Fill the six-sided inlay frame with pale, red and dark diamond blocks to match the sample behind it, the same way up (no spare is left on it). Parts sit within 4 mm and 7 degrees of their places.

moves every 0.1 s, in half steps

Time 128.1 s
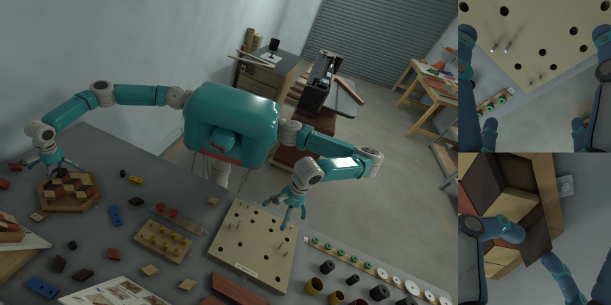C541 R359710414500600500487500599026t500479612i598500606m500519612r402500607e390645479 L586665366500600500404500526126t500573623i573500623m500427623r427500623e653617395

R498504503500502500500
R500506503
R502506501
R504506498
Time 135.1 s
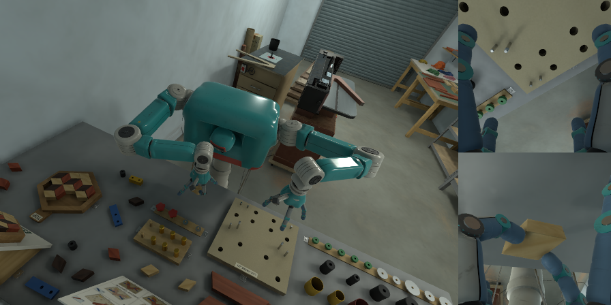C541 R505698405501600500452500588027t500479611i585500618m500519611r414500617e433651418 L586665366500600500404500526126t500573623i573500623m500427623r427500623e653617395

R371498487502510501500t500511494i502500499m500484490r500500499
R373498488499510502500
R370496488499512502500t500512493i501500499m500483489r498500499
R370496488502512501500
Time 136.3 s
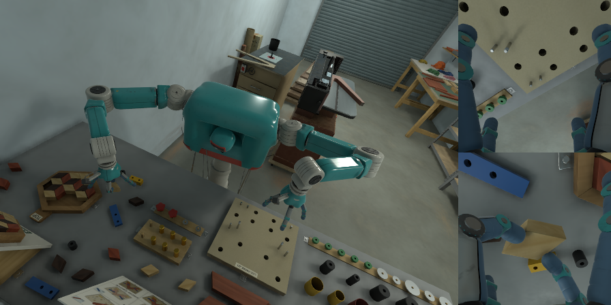C541 R420698395500600500478500597027t500479612i579500621m500519611r419500620e393641463 L586665366500600500404500526126t500573623i573500623m500427623r427500623e653617395

R371498487499510502500i499500500
R373500488500510500500i499500500
R377516489500508500500
R390534489499506502500i498500501
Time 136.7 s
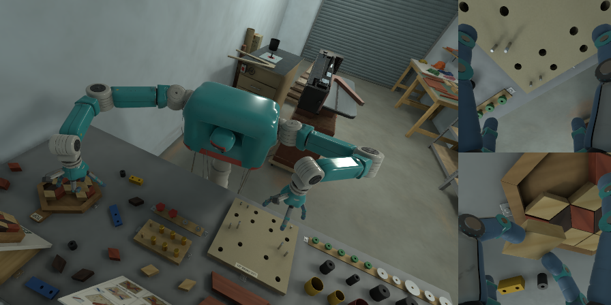C541 R392700391501600500485500599027t500479612i577500621m500519611r419500620e393641464 L586665366500600500404500526126t500573623i573500623m500427623r427500623e653617395

R426548494499504502500
R466550499
R490530500
R500508500
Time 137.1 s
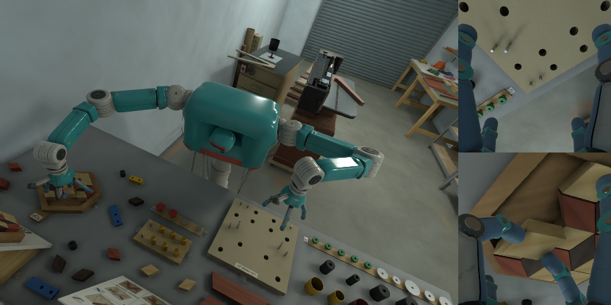C541 R381710390501600500486500599027t500479612i575500622m500519611r419500620e394646461 L586665366500600500404500526126t500573623i573500623m500427623r427500623e653617395

hold
hold
Ri509500495
Ri510500494
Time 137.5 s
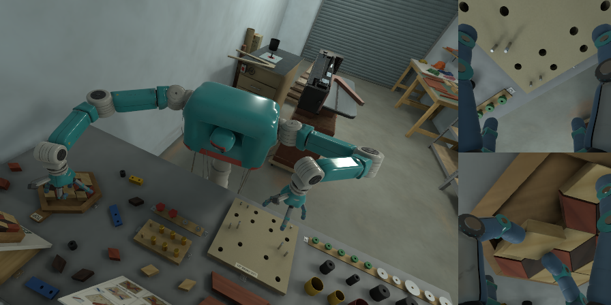C541 R382710390500600500486500599027t500479612i576500622m500519611r419500620e394646461 L586665366500600500404500526126t500573623i573500623m500427623r427500623e653617395

Ri510500494
Ri510500494
Ri510500493
Ri509500493
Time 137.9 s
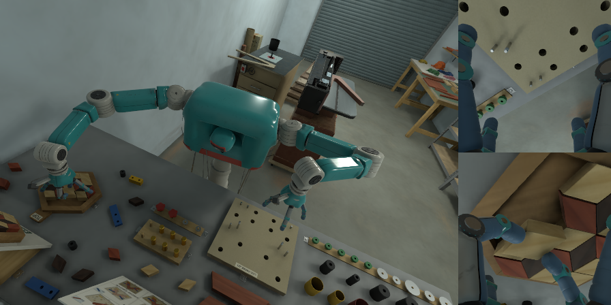C541 R382710390500600500486500599027t500479612i589500614m500519611r419500620e394646461 L586665366500600500404500526126t500573623i573500623m500427623r427500623e653617395

Ri506500495
Ri506500494
hold
hold
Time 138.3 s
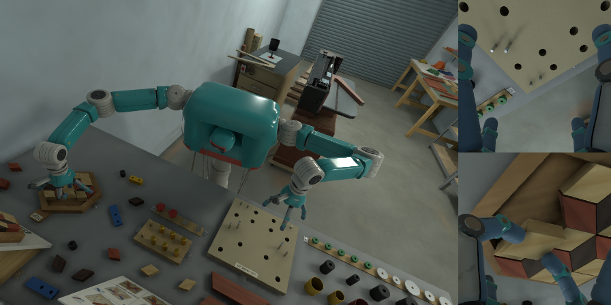C541 R382710390500600500486500599027t500479612i596500608m500519611r419500620e394646461 L586665366500600500404500526126t500573623i573500623m500427623r427500623e653617395

hold
hold
hold
hold
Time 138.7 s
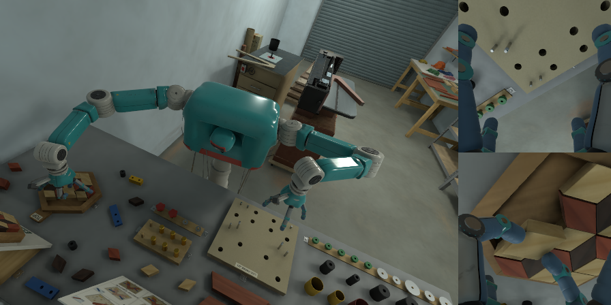C541 R382710390500600500486500599027t500479612i595500609m500519611r419500620e394646461 L586665366500600500404500526126t500573623i573500623m500427623r427500623e653617395

Ri503500498
hold
hold
hold
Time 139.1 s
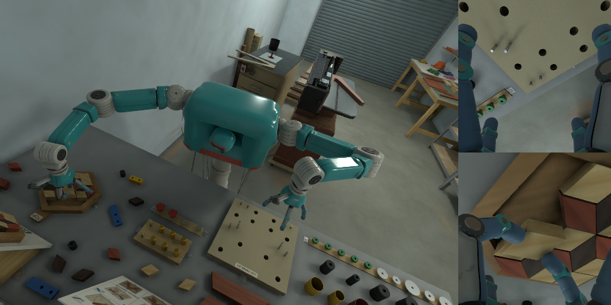C541 R382710390500600500486500599027t500479612i598500606m500519611r419500620e394646461 L586665366500600500404500526126t500573623i573500623m500427623r427500623e653617395

hold
Rt500505497i497500503m500494497r485500489
Rt500509495i495500504m500488493r488500491
Rt500513492i495500504m500483489r493500495
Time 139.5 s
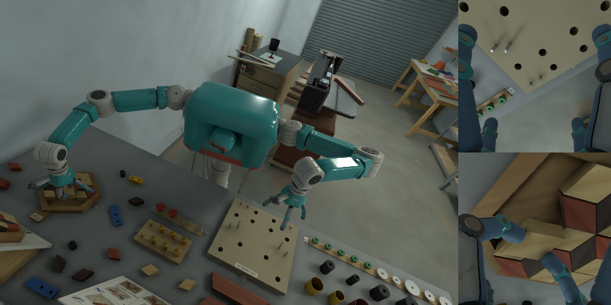C541 R382710390500600500486500599027t500479612i596500608m500519611r411500615e394646461 L586665366500600500404500526126t500573623i573500623m500427623r427500623e653617395

Ri495500504r501500501
Ri495500504m500482488r505500504
Ri495500504r506500504
Ri506500495r496500497
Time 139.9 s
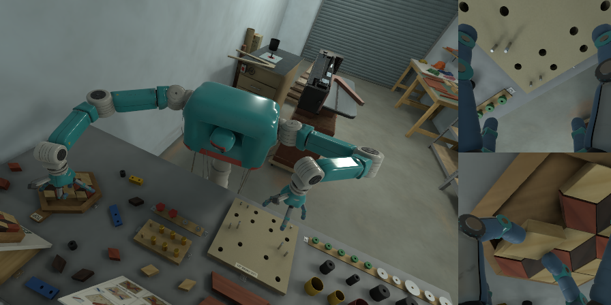C541 R382710390500600500486500599026t500480612i590500613m500520611r413500616e394646461 L586665366500600500404500526126t500573623i573500623m500427623r427500623e653617395

Rr496500497
Ri507500494r496500497
Ri504500496r496500497
hold
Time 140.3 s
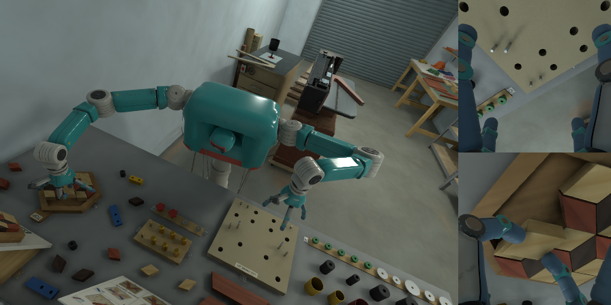C541 R382710390500600500486500599026t500480612i597500607m500520611r409500613e394646461 L586665366500600500404500526126t500573623i573500623m500427623r427500623e653617395

Rr497500497
Rr497500497
hold
hold
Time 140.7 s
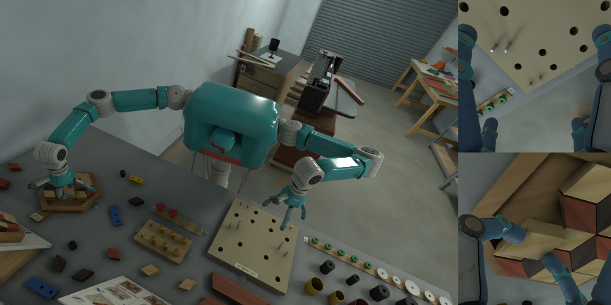C541 R382710390500600500486500599026t500480612i598500606m500520611r406500610e394646461 L586665366500600500404500526126t500573623i573500623m500427623r427500623e653617395

hold
R500498503500502500500
R498502503
R498506503
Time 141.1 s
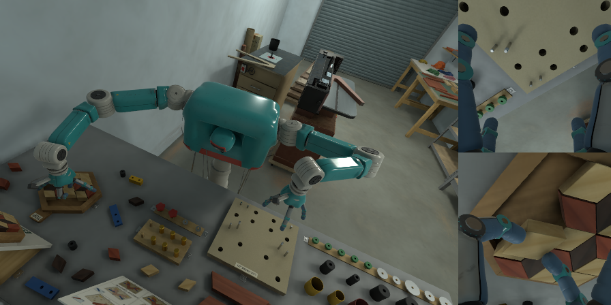C541 R381710390500600500487500599026t500480612i598500606m500520611r405500609e394646461 L586665366500600500404500526126t500573623i573500623m500427623r427500623e653617395

R499508502
R500506503
R501506506
R498506509
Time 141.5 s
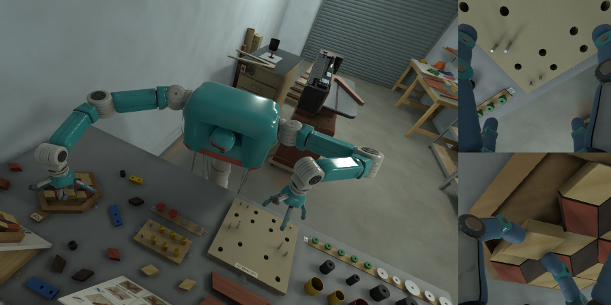C541 R381712391500600500487500599026t500480612i598500606m500520611r405500609e394647462 L586665366500600500404500526126t500573623i573500623m500427623r427500623e653617395

R498506509
R501506506
R500506503
R500508503
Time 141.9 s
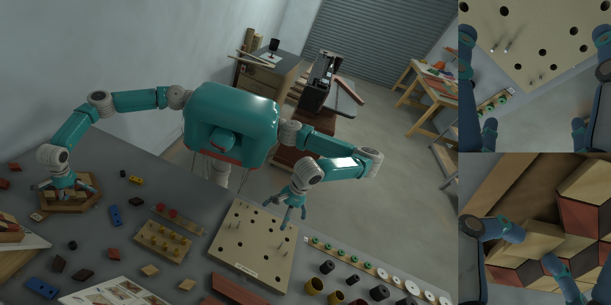C541 R381714392500600500487500599026t500480612i598500606m500520611r405500609e394648462 L586665366500600500404500526126t500573623i573500623m500427623r427500623e653617395

R500508503
R502506501
R502502501
hold
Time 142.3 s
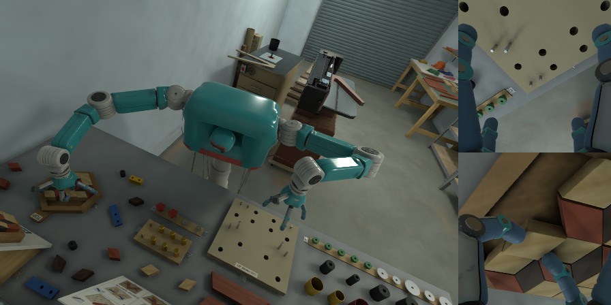C541 R381716392500600500487500599026t500480612i598500606m500520611r405500609e394648462 L586665366500600500404500526126t500573623i573500623m500427623r427500623e653617395

R500498503
hold
hold
Rt500511493m500483489r497500497
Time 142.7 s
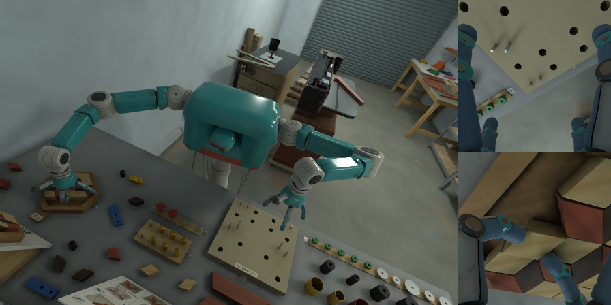C541 R381716392500600500487500599026t500480612i598500606m500520611r405500609e394648463 L586665366500600500404500526126t500573623i573500623m500427623r427500623e653617395

R500498500t500505497m500492496r499500499
Rt500499500m500501500r501500500
R502498501t500498500m500502500r501500501
Rt500497500m500504500r501500501
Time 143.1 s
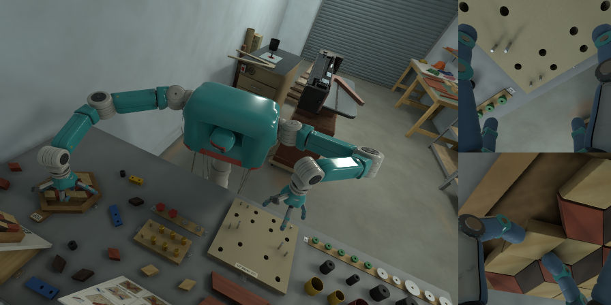C541 R381716392500600500487500599027t500479612i598500606m500520611r405500609e394649462 L586665366500600500404500526126t500573623i573500623m500427623r427500623e653617395

R500494503t500493500i500500501m500507500
R500482503t500495500i499500501
R504468501i498500502r499500500
R524448505
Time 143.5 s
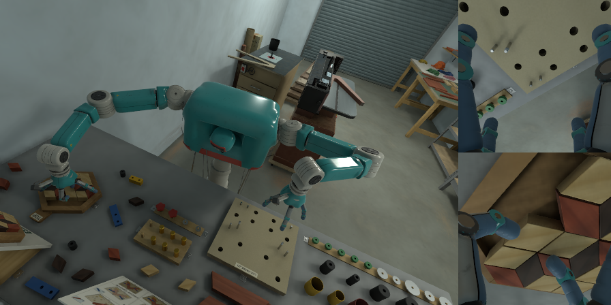C541 R381713392500600500487500599039t500473612i598500607m500526611r404500609e394647463 L586665366500600500404500526126t500573623i573500623m500427623r427500623e653617395

R544436511
R553452513
R549480512
R530494508
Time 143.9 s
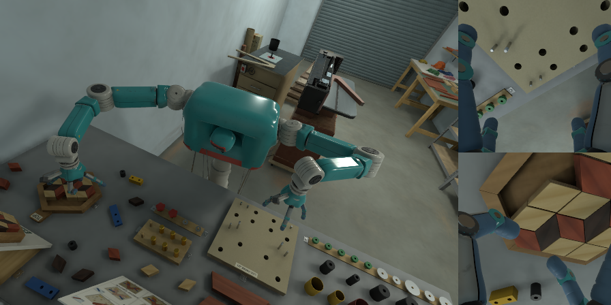C541 R391704394500600500487500599040t500473612i597500608m500527611r404500608e392642467 L586665366500600500404500526126t500573623i573500623m500427623r427500623e653617395

hold
hold
hold
B499500497
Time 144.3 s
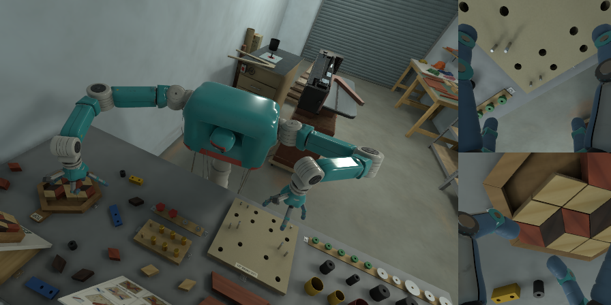C541 R393704395500600500487500599040t500473612i597500608m500527611r404500608e392642467 L586665366500600500404500526126t500573623i573500623m500427623r427500623e653617395

B494500489
B488500476
R501494508 B483500464
R500496507 L501496506 B478499453
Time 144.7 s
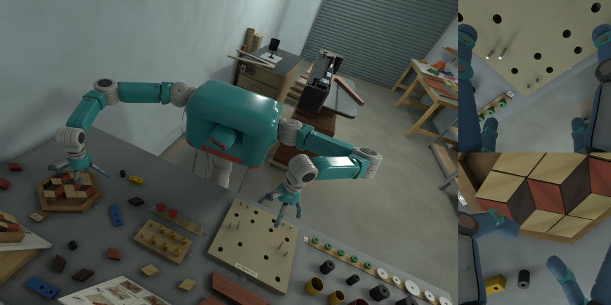C541 R390704411500600500494500600040t500473612i597500608m500527611r404500608e394642480 L581665368500600500406500533126t500573623i573500623m500427623r427500623e650617393

R500498503500502500500 B473498441
R499498502 L498498499 B469498428
B466498416
R499498504 L499496502 B464497407
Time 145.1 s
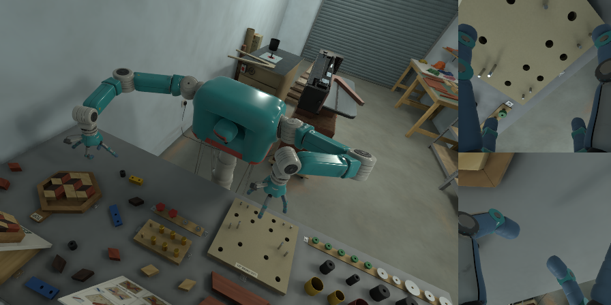C541 R387704447500600500511500599040t500473612i597500608m500527611r404500608e401642513 L569665375500600500412500547126t500573623i573500623m500427623r427500623e642617389

L499498502 B462496399
B462495395
R502496501 B463493398
B465491402
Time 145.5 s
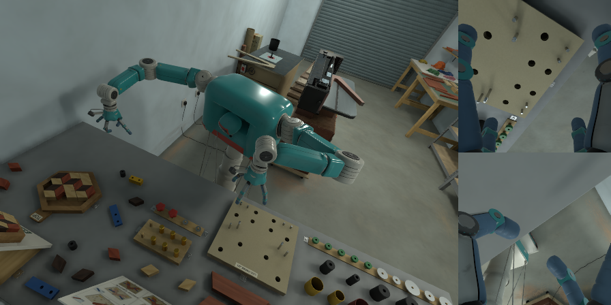C541 R391704495500600500532500595040t500473612i597500608m500527611r404500608e419642556 L552665386500600500424500565126t500573623i573500623m500427623r427500623e627617383

B469490406
L500498500 B473488413
B478487422
B484485432
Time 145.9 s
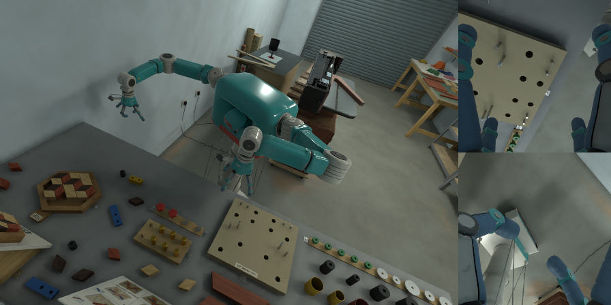C541 R400704529500600500547500588040t500473612i597500608m500527611r404500608e439642587 L542665395500600500435500576126t500573623i573500623m500427623r427500623e614617381

R500498497 B490484444
R498498496 B496484456
L501498498 B501483470
R500500497 B507482478
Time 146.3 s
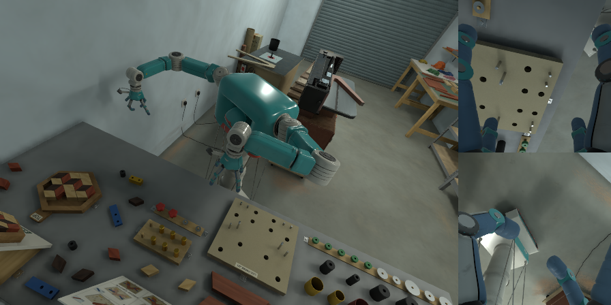C541 R404704546500600500555500583040t500473612i597500608m500527611r404500608e449642601 L532665399500600500444500583126t500573623i573500623m500427623r427500623e603617378

B512481477
R497500500 B516480479
B520479476
B523478467
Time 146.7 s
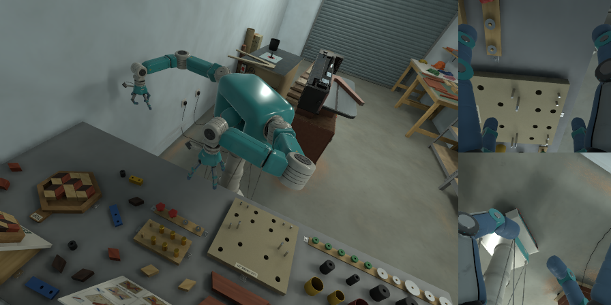C541 R404704564500600500567500574040t500473612i597500608m500527611r404500608e457642612 L510665400500600500456500590126t500573623i573500623m500427623r427500623e579617370

B526477459
B529476452
R499498502 B531474446
R500498503 L499498502 B532473443
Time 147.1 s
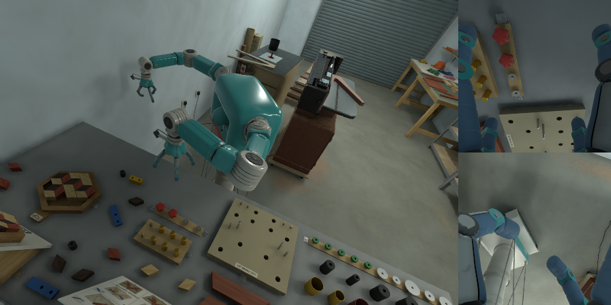C541 R407704590500600500581500559040t500473612i597500608m500527611r404500608e468642624 L476665407500600500476500597126t500573623i573500623m500427623r427500623e540617364

B532471444
B531468446
B529467450
B527465456
